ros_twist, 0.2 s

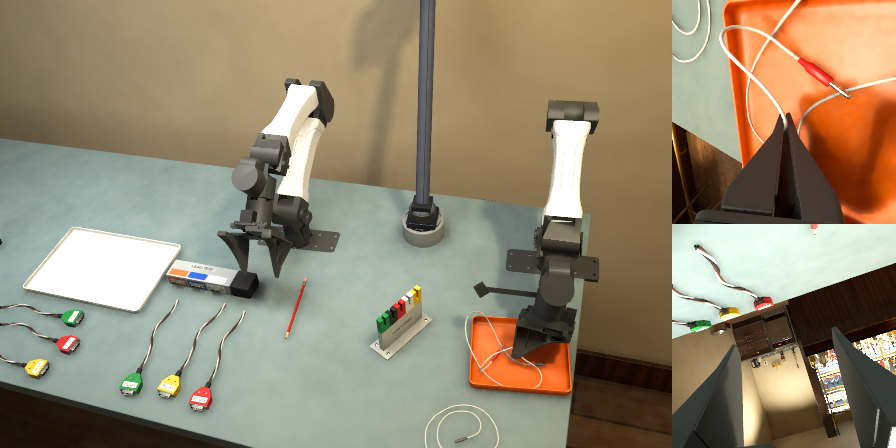R 283 -298 122, 82 2 -57, 7 99 14, 75. L 344 238 37, 51 -10 -85, -84 14 -52, 2. Camera 1196 228 1183, -69 -26 -68, -25 96 -11

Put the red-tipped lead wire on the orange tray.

right_twist: {linear: {x: 0.000, y: 0.000, z: 0.000}, angular: {x: 0.00, y: 0.00, z: 0.00}}
right_gripper: {position: 0.075}
left_twist: {linear: {x: 0.013, y: 0.001, z: 0.008}, angular: {x: 0.00, y: -0.07, z: 0.00}}
left_gripper: {position: 0.001}
